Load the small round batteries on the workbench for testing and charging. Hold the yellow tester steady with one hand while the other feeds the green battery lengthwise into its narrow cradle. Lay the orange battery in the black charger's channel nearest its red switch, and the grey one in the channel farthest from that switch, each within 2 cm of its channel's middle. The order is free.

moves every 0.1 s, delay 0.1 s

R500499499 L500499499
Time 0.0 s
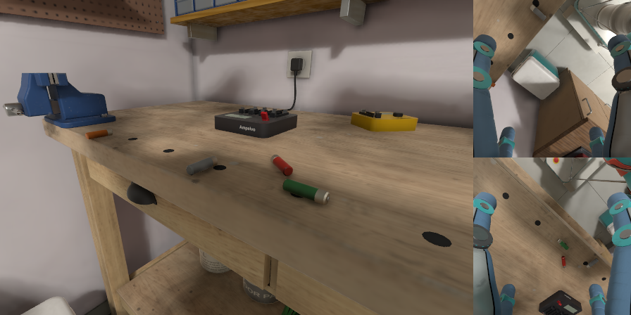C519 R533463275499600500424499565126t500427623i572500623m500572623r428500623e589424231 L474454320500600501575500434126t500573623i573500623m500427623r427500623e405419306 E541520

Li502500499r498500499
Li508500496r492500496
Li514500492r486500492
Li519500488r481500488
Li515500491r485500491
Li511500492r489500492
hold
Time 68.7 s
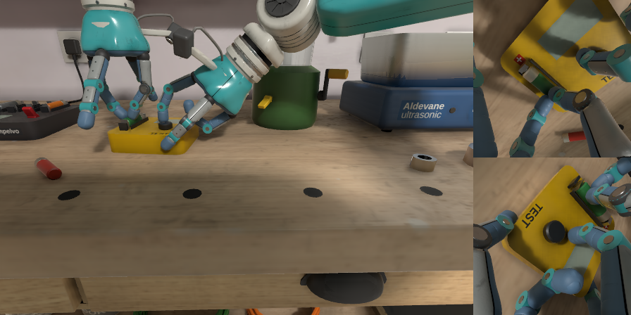C523 R477525337429570506509500600095t500448625i530500623m500557625r517500579e577476298 L459517338500600501600500491000t500505623i591500613m500492623r409500613e402471293 E500523

hold
L499499499t500501500i504500497m500503498
L498493499t500528507i504500497m500477506r498500498
L496483500500503499500t500551505m500451505r495500496
L494475500500507498500t500557501i503500497m500438500r494500495
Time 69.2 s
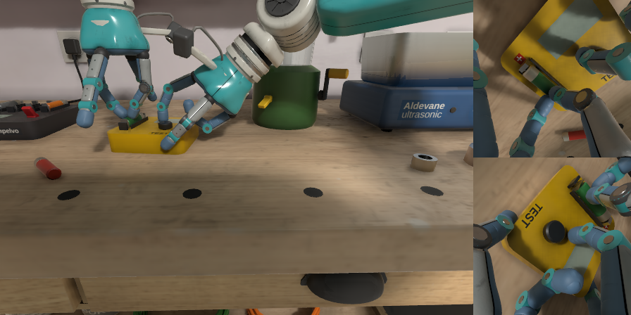C523 R477525337429570506509500600095t500448625i530500623m500557625r517500579e577476297 L458515338500600500600500491020t500518628i592500613m500484626r409500613e402470293 E500523

L491477501500511497500t500540496i503500497m500452495
L488482501500514496500t500526493i503500497
L486485501501515496500t500514495
L486487500501515496500i503500497
L488489500501513496500t500502499m500498499
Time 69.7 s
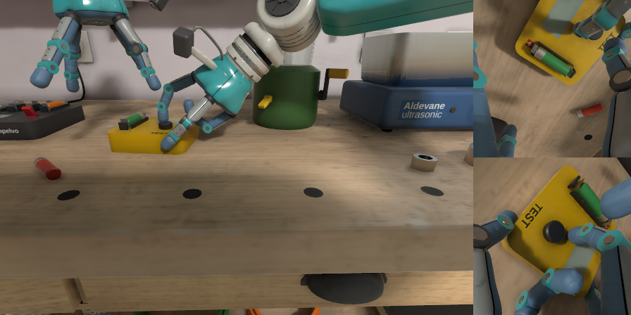C523 R477525337429570506509500600095t500448625i530500623m500557625r517500579e577476297 L453505339507600500595494468126t500573623i592500612m500429624r404500608e396466290 E500523

L490492500501510497500t500499500
L495495500500506499500
L499497500500502500500
hold
hold
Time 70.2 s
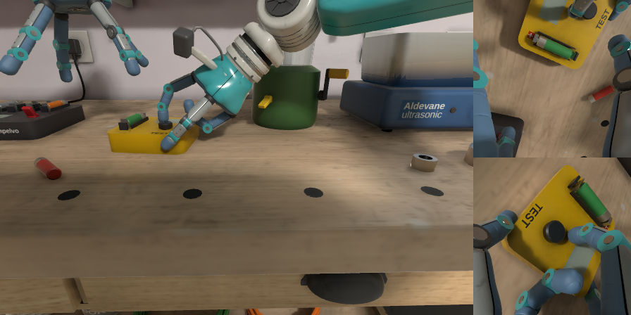C523 R477525337429570506509500600095t500448625i530500623m500557625r517500579e577476297 L449503339510600500590491457126t500573623i591500613m500427623r404500608e394466289 E500523

Lt500495500m500500499
Li495500504r508500507
Li493500505m500500499r510500508
Li493500505m500502500r511500509
Li494500504m500504500r512500508
Li494500503m500504501r512500507
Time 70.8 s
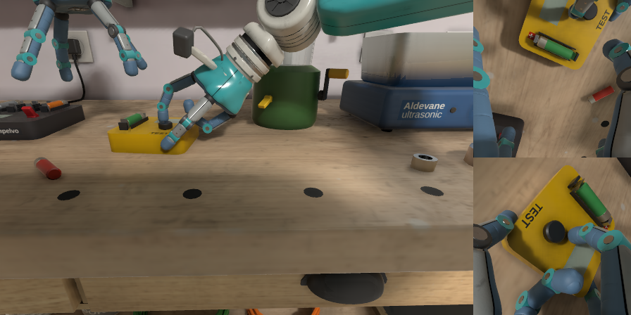C523 R477525337429570506509500600095t500448625i530500623m500557625r517500579e577476297 L449503339510600500590491457124t500568623i584500618m500430623r415500617e394466289 E500523

Li496500502r513500507
Li497500501m500501500r513500506
Li495500502r513500505
Li494500502r514500505
Li494500502r514500504
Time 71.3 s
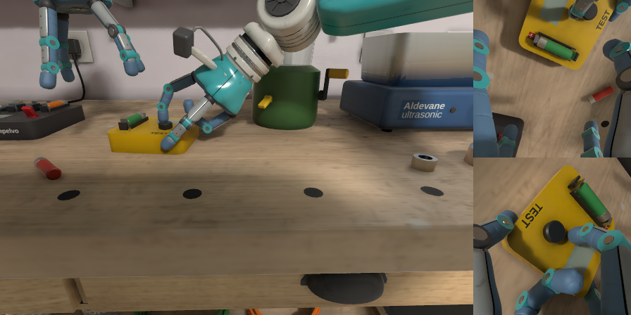C523 R477525337429570506509500600095t500448625i530500623m500557625r517500579e577476297 L449503339510600500590491457122t500568623i576500622m500432623r439500629e394466289 E500523

Lr514500503
Rt500490499m500505500 Lr514500502
Rt500484497m500500501 Lr514500502
Rt500479495m500498502 Lr514500501
Rt500487497m500501501 Lr514500500
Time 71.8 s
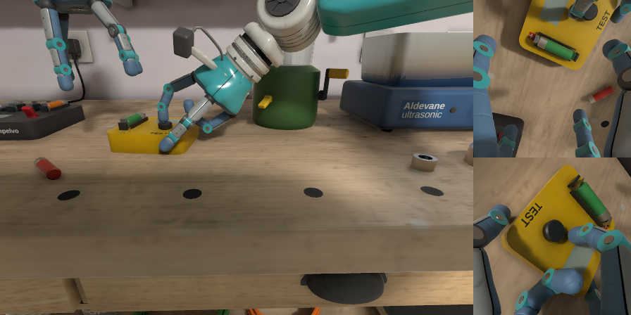C523 R477525337429570506509500600110t500434622i530500623m500558626r517500579e577476297 L449503339510600500590491457122t500568623i573500623m500432623r459500632e394466289 E500523

Rt500495500m500505500 Lr514500500
Rt500502502m500508499 Lr514500499
Rt500505502m500510498 Lr514500498
Rt500505501m500509497 Lr514500498
Rt500504501 Lr514500497
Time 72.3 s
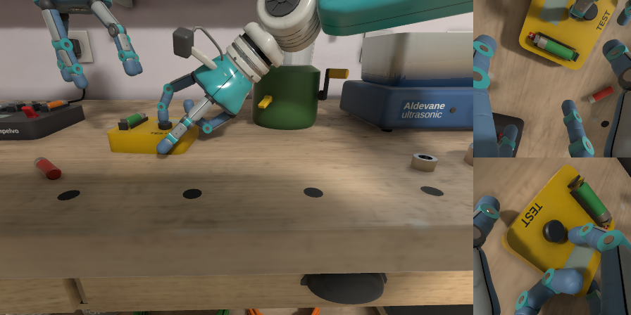C523 R477525337429570507509500600121t500432623i530500623m500566625r517500579e577476297 L449503339510600500590491457122t500568623i573500623m500432623r477500631e394466289 E500523

Rt500503500 Lr514500496
Lr512500496
Lt500501500r509500496
Lr508500497
R500497499 L500498499500501499500t500501500r507500497
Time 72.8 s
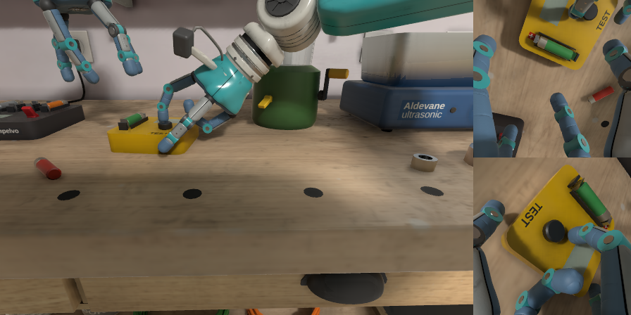C523 R477525337429570507509500600122t500436623i530500623m500571623r517500579e577476297 L449503339510600500590491457123t500568623i573500623m500432623r495500626e394466289 E500523

R502492499 L500498499502505495500t500501500r506500497
R504486499 L499499500503510490500t500501500r503500498
R508478497e510484499 L499500500504514486500t500501500r502500498
R512472495 L499499501506516484500t500501500r502500498e482511490
R518471489 L499499501507517484500r503500498
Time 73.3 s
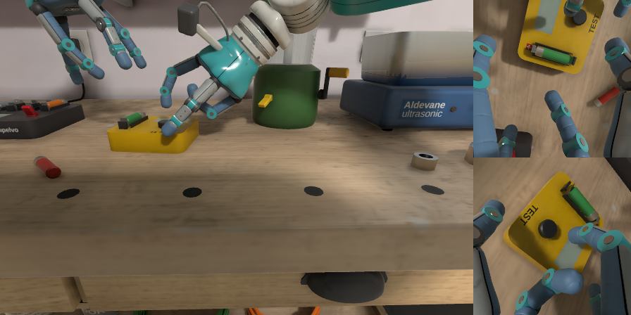C523 R481521338429570506509500600122t500436623i530500623m500571623r517500579e582474298 L450508341529596502577478440124t500570623i573500623m500432623r502500623e389475287 E500523

R524471483 L499499500508516484500r503500497
R530474477 L500500500509515484500r503500497
R533475474 L500500501510515484500r503500497
R534476472 L499500501511515484500r503500497
R534476472 L499500501512514484500r503500497
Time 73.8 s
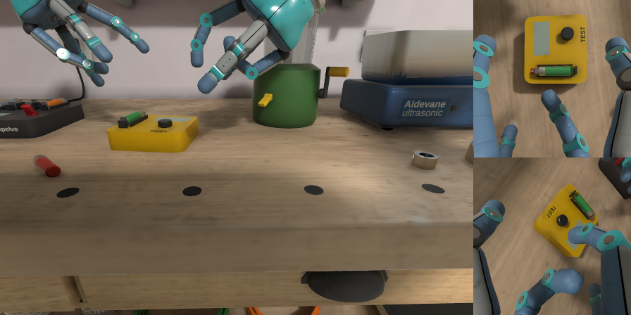C523 R495509328429570507509499600122t500436623i530500623m500571623r517500579e597466294 L451507342554584505551472418125t500570623i573500623m500432623r506500619e383481282 E500523

R532477473e535484478 L500500501513513485500r503500497
R529480476e529486479 L500501501514513485500r503500497
R521485482e521492484 L500502500515512485500r503500497
R513490489e512496490 L500503501515511485500r502500497
R506495495e506498495 L500507501515510485500r502500497
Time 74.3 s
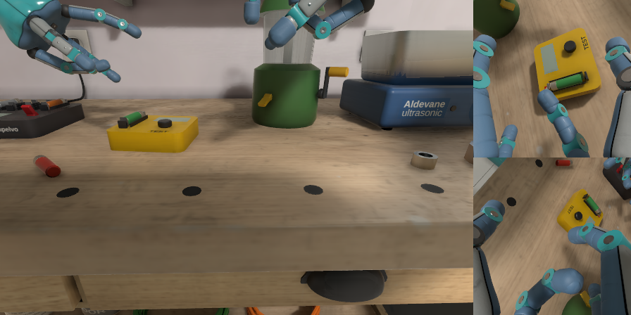C523 R510499316429570507509499600122t500436623i530500623m500571623r517500579e615458282 L451508343578562508521487403125t500571623i573500623m500432623r510500614e377495276 E500523

L500512501514509487500r502500497
L500514500510506491500r502500497
L500512499r502500496
R500498499 L500507499501500499500
Lr502500496
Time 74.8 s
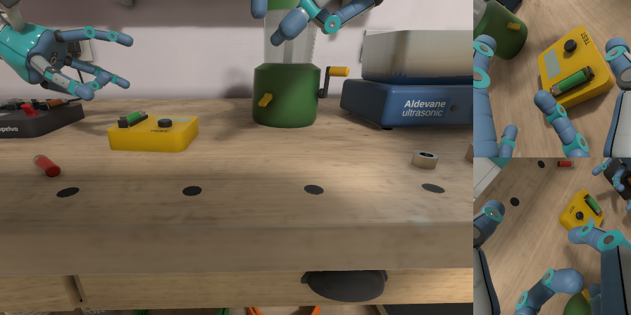C523 R511498315429570506508500600122t500436623i530500623m500571623r517500579e615458282 L451514343587549509511499401125t500570623i573500623m500432623r513500609e378504273 E500523

Lr502500496
R500499499 Lr502500496
Lr497500500
L500498499r501500496
Lr502500496
Lr503500494
Lr502500495
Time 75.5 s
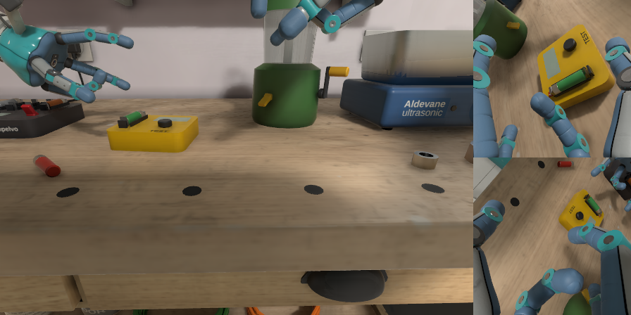C523 R511498315429570506508500600122t500436623i530500623m500571623r517500579e615458282 L451515343587549509511499401125t500570623i573500623m500432623r516500601e378504273 E500523

Lr502500495
Lr501500495
Lr501500495
Lr501500496
Lr501500496
Lr500500496
Lr500500496
Lr500500496
L501500499r500500495
L505504498r500500495
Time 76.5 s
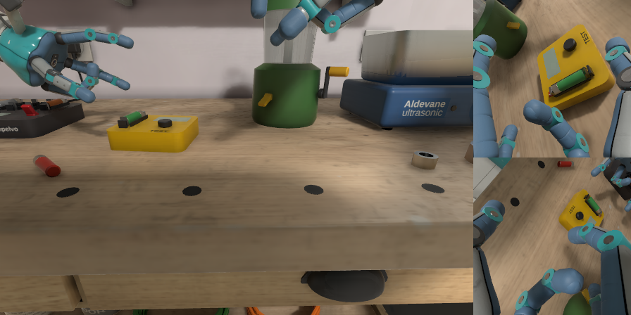C523 R511498315429570506508500600122t500436623i530500623m500571623r517500579e615458282 L451515343587549509511499401125t500570623i573500623m500432623r518500589e378504273 E500523

L509510497501501500500r500500495
L513516497r500500495
L515520496r499500496
L512518496r499500496
L508515497
